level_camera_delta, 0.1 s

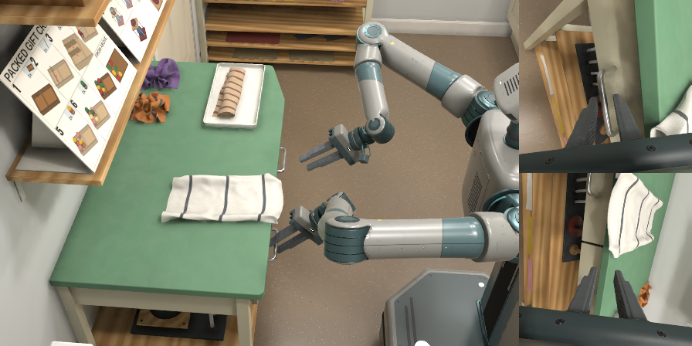R 130 1338 1459, -82 57 7, -57 -82 5, 31. L 27 1479 1236, -70 71 6, -70 -71 7, 29. Base. Camera 2195, -1 69 73, 100 2 0

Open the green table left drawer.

R500500500 L500500499501499500492 B500500500
